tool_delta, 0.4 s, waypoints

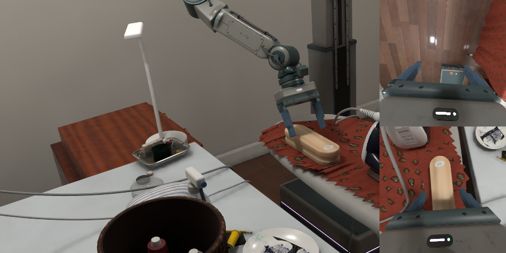R 246 555 1180, 16 86 -49, -94 -2 -35, 85. L 1083 393 1228, 0 100 0, -90 0 -43, 110. Camera 1435, -6 39 92, 99 14 0

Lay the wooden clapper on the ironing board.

R515496452476498499500 L500500500500500500500
